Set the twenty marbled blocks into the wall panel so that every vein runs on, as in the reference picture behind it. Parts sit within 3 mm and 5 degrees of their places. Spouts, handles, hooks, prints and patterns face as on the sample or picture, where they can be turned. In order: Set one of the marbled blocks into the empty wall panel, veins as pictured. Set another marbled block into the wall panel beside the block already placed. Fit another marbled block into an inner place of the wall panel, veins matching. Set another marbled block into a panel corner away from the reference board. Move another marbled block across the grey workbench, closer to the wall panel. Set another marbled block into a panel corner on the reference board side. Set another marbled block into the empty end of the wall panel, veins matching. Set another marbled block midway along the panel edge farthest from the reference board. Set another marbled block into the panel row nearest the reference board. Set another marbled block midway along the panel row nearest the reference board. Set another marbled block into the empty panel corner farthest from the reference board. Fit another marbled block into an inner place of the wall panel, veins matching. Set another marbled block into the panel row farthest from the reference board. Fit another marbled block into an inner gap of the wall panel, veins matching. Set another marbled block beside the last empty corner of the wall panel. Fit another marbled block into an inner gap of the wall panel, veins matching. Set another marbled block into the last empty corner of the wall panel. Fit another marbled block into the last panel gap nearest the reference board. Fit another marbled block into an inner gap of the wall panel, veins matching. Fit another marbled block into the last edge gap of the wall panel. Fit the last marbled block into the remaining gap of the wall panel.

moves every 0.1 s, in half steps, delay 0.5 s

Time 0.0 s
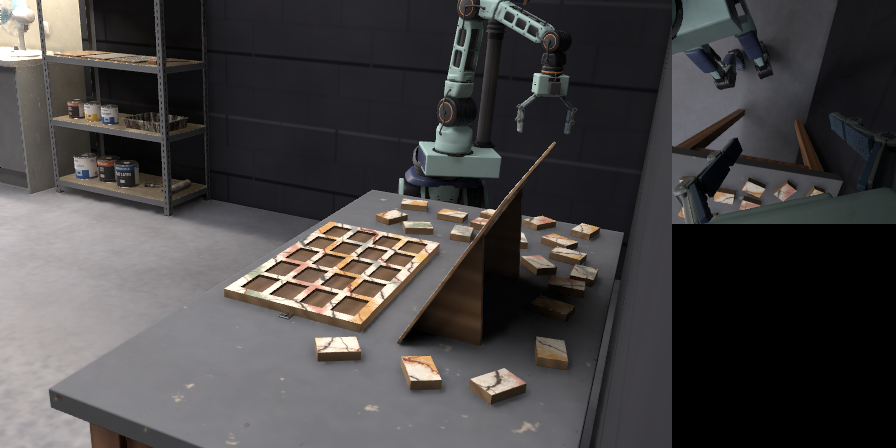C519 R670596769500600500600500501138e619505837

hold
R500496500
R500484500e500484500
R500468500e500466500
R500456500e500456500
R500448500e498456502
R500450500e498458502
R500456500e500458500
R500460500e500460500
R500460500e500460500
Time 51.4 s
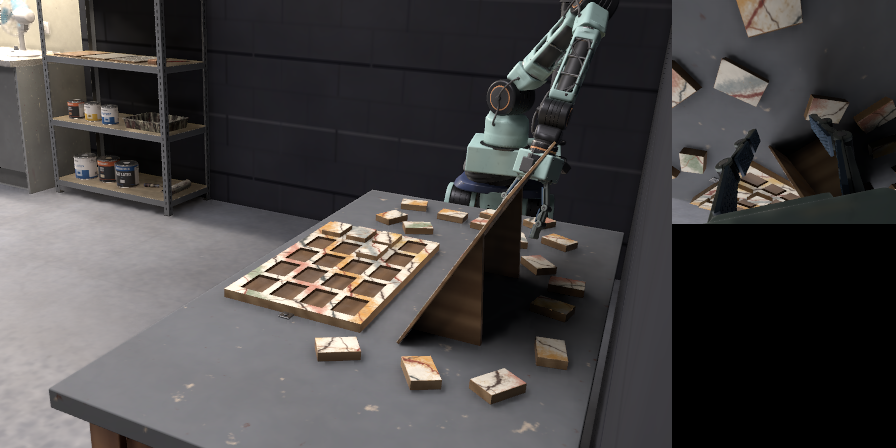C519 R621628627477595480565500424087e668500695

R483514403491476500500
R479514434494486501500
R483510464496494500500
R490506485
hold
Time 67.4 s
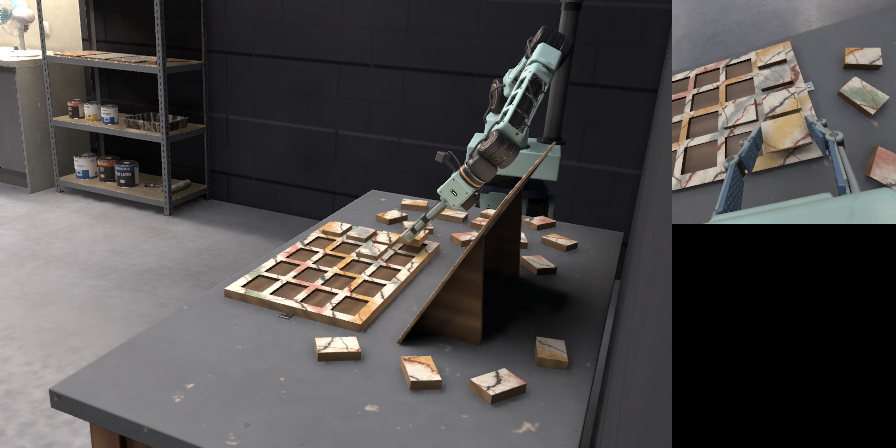C519 R556630623445579527544500590073e632526666

hold
R501504502497502499500
R499510503493502499500e505498502
R499514503492502497500e505498502
R501516502495500498500e502500499
R500514500497500499500
R498510501
R499504503
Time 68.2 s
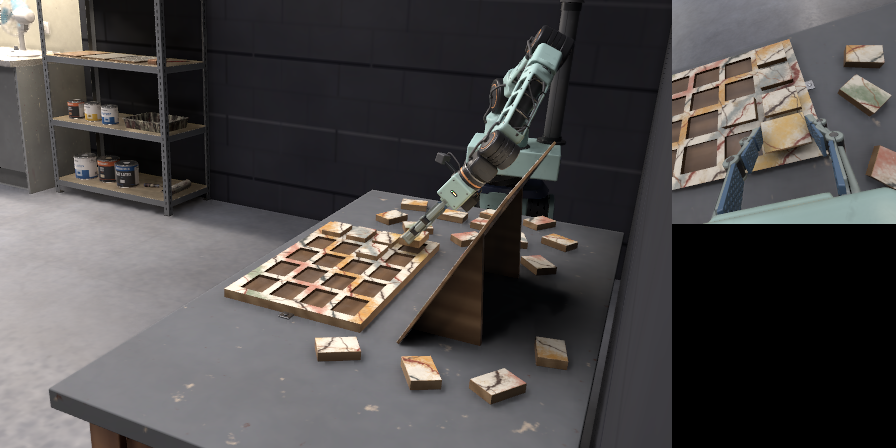C519 R556631623445579526544500590073e632526666

R498504505
R500504504503500501500
R500506500506500503500
R501508497507500505500
R501508497
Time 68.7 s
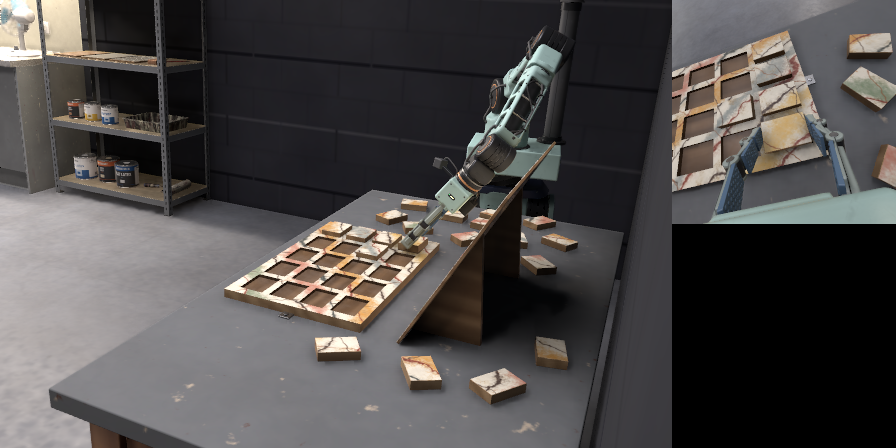C519 R555635624446581523544504589073e633526666

R499506498
R500506500500500500500
hold
R500504500
R500504500498500501510
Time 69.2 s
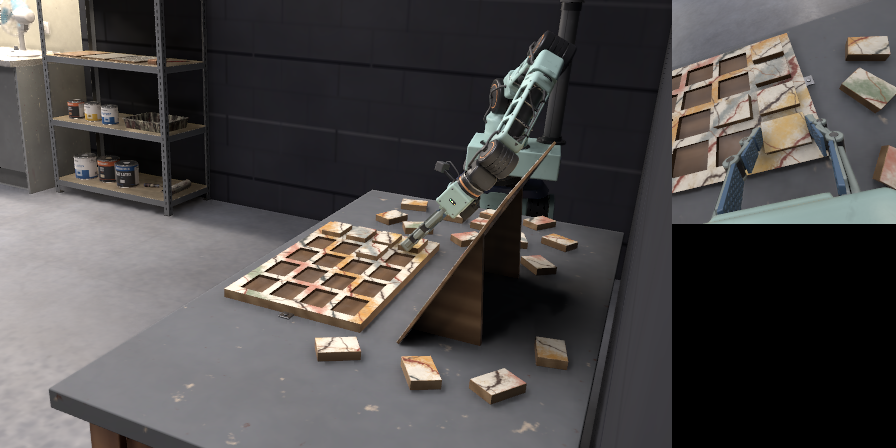C519 R556636624444578527545501590073e633529664

R500504500500500500508
R500500500500500500500
R500494500
R500488500
R500476500
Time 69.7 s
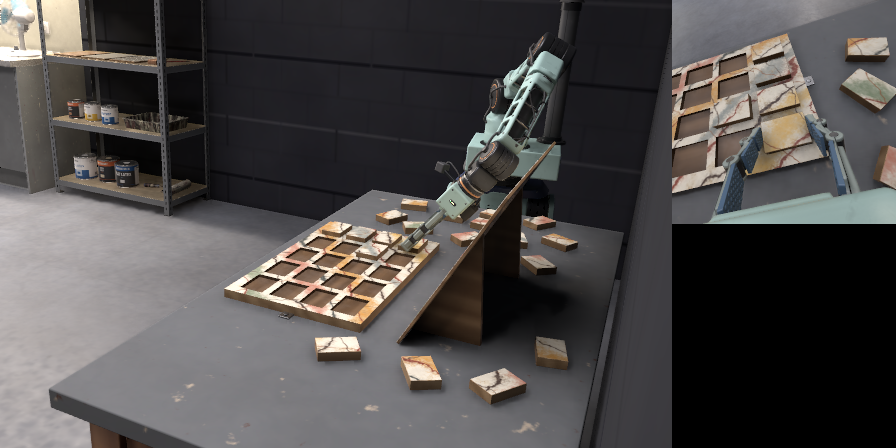C519 R556636624444578527545501590074e633530664

R501464502500500500509
R506462508500498500500
R516466519500496500500
R537472541499492498500
R559480562498486496500
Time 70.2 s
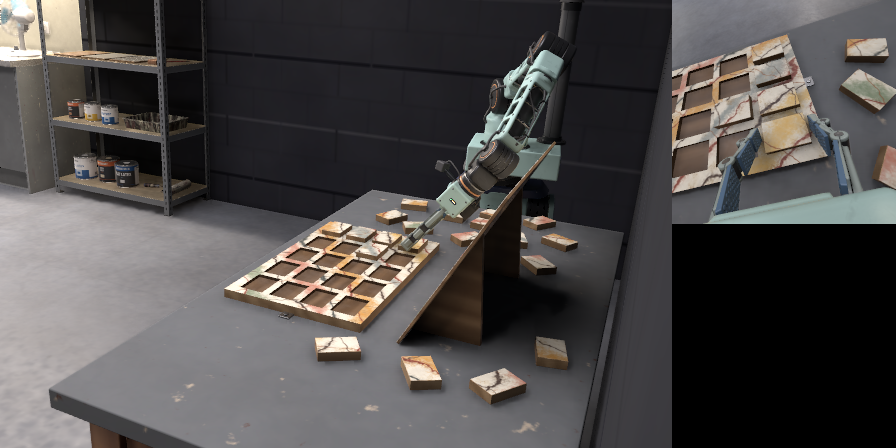C519 R556635624444578527545501590082e633529664

R583488576498480496500
R603494577499476494500
R619498564501474493500e572442569
R630500547502474495500e571456567
R636502515502474495500e559470557
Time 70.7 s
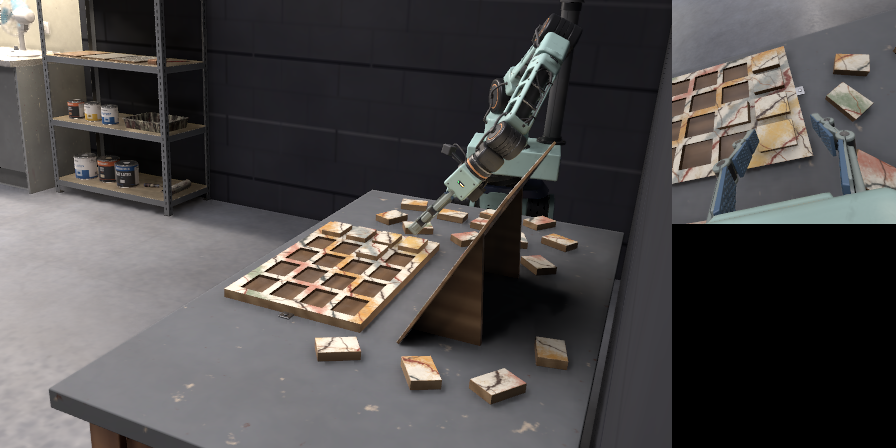C519 R561626631444579524540501592091e637519670

R633500483502474495500e546482541
R622502448503474494500e534498518
R613506418503472492500e525514496
R593512397501474493500
R573514385501474493500
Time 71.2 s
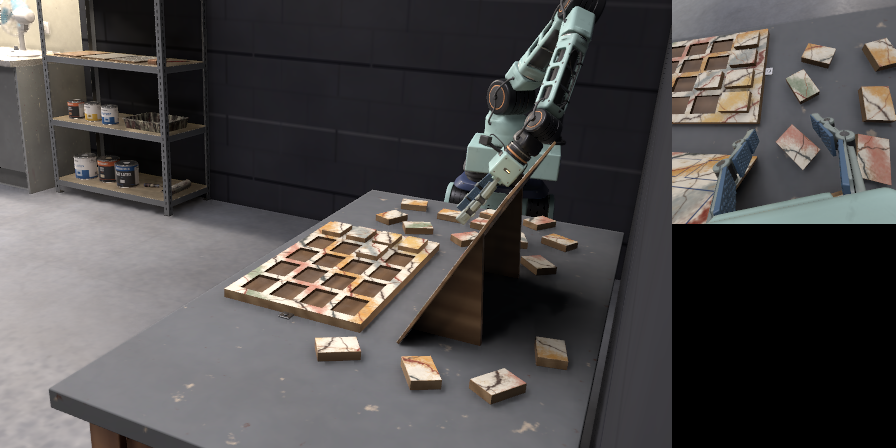C519 R592625647443582508517501599091e656501688

R548520389502476495500
R529522404500478496500
R514522432500484496500
R505516461498492496500
R500510482497496499500
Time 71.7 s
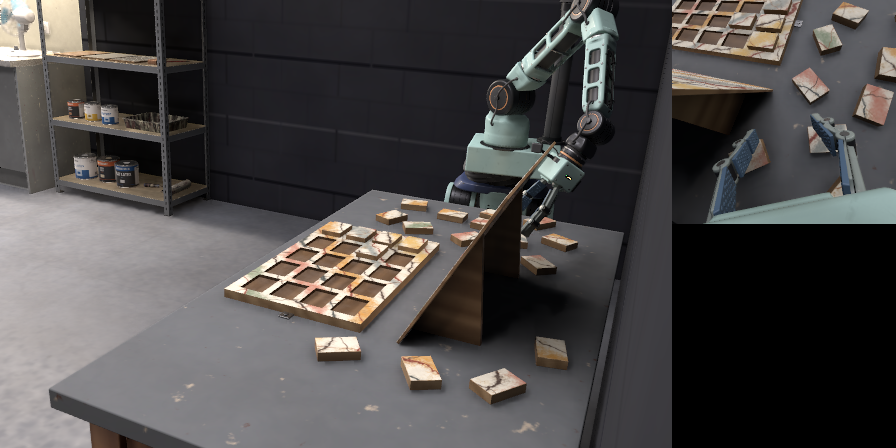C519 R620626632447585496494500600091e665502692

R501506493
hold
hold
hold
hold
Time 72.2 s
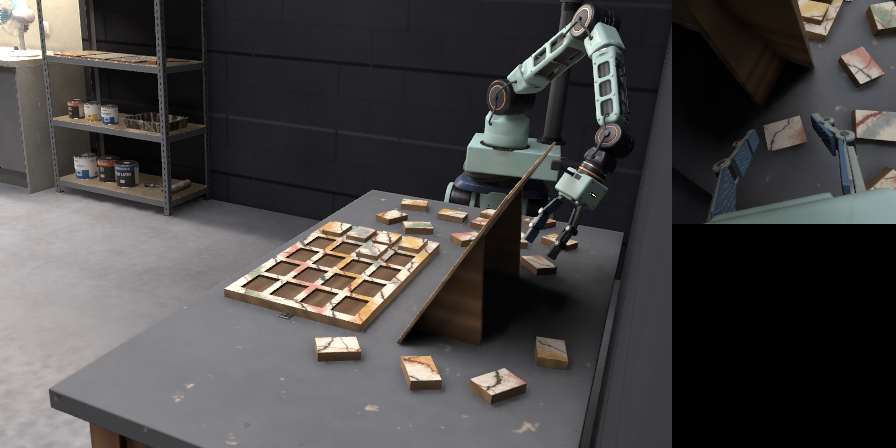C519 R628631610451587489478499598091e664511682

R498508501
R498518501502500499500
R497526499
R499530498
R500524500
R500516500
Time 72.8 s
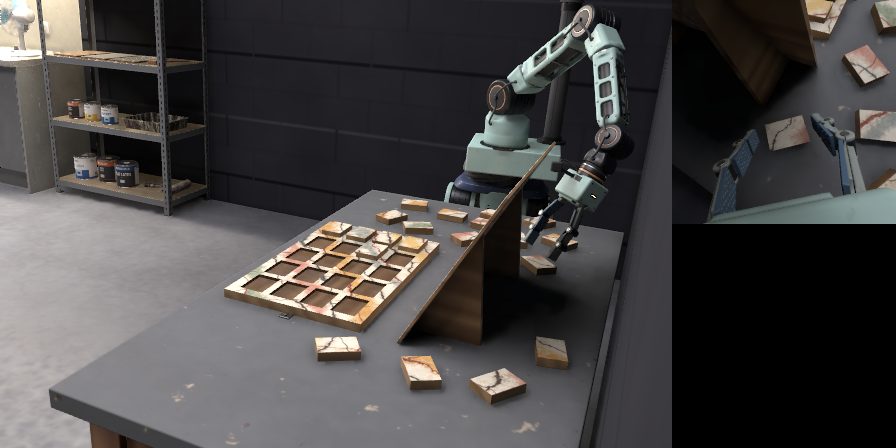C519 R628632609451586488477500597091e664512681

hold
R500502500499500498478
hold
hold
hold
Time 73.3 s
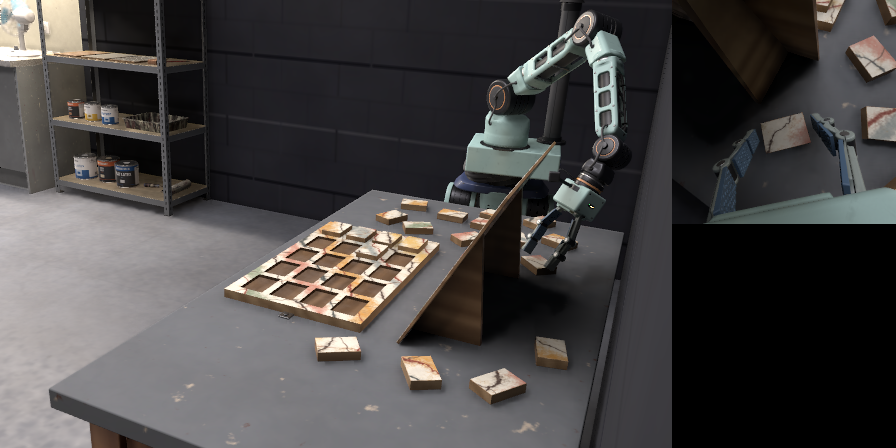C519 R627638609451587489477499597091e664516678

hold
hold
R500500500500500500495
R500496500
R500488500
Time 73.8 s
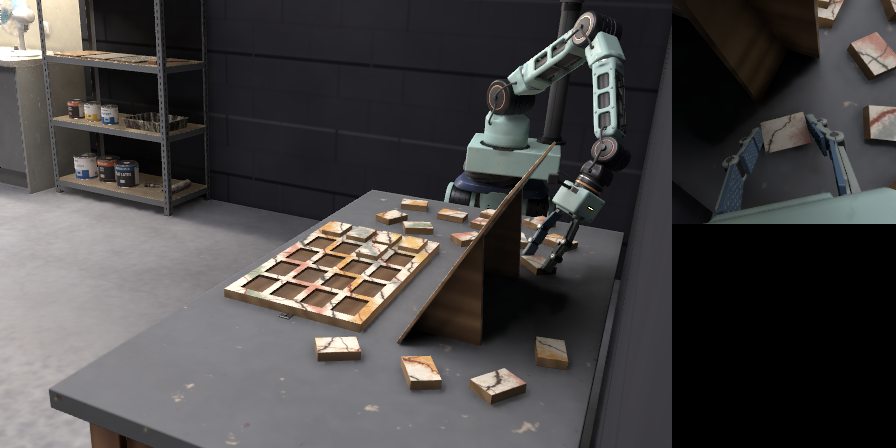C519 R627639609452587489477500597074e664516678

R500474500
R499466503
R496464518
R491466534
R479472563500504500500
R468480586500512500500
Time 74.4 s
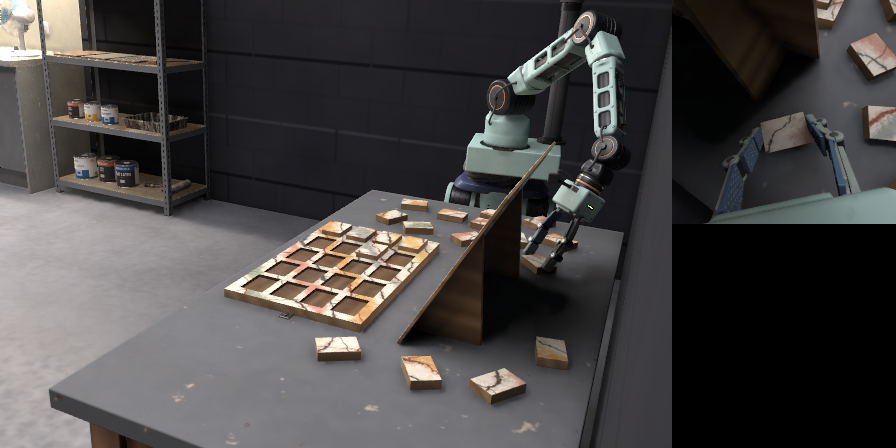C519 R627638609452587489477500597073e664515679

R452488602502530499500e498466535
R436494608503550501500e491480518
R422500601503572501500e477494494
R410500596503588501500e463506476
R402500585500594500500e449516463
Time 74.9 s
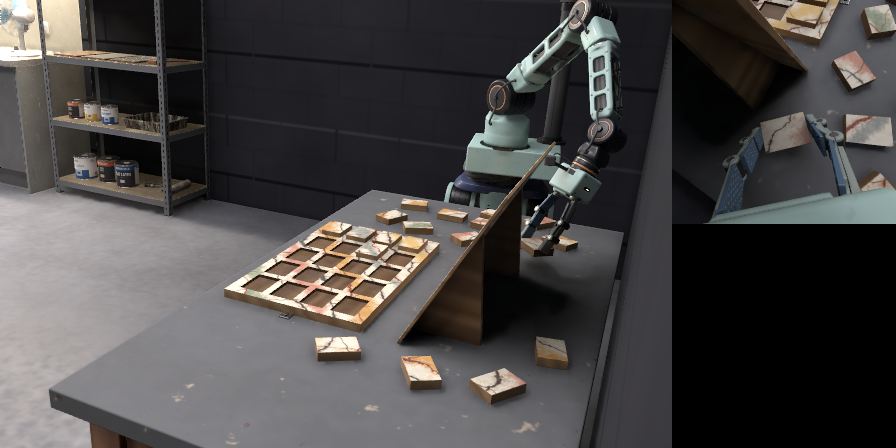C519 R626630614452587488477501597073e662506686

R397502574500596500500e437524456
R390500566500598500500
R388500558501596502500
R385498553501596502500
R385498544501594502500
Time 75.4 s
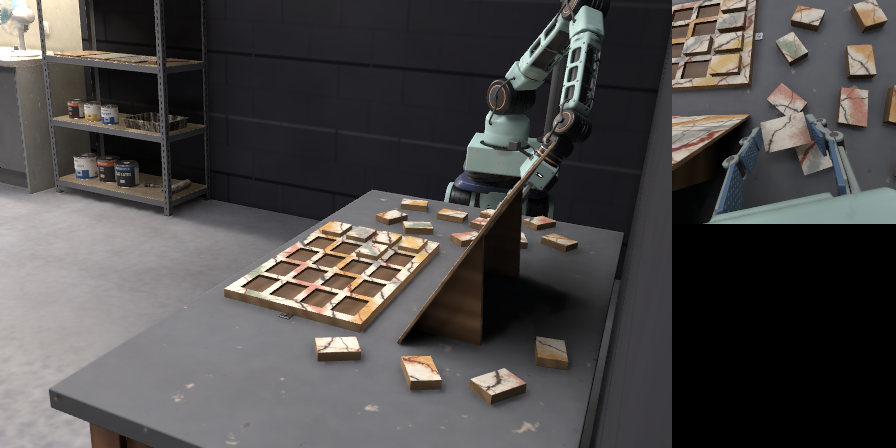C519 R607628644453587514530500595073e657501689

R391494537500586500500
R401488531500578500500
R430482521499556503500
R455480512499536503500
R479482504501516502500
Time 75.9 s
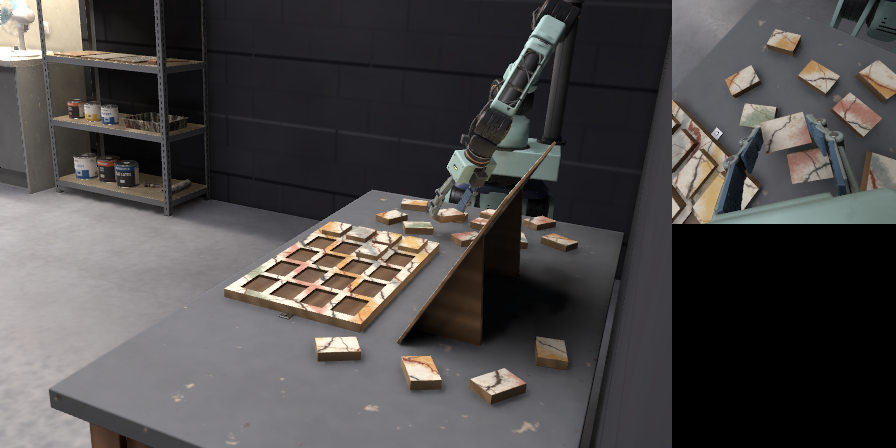C519 R580628660479587545590500543073e634510677

R492486502500506500500e497502499
R498490501
hold
hold
hold
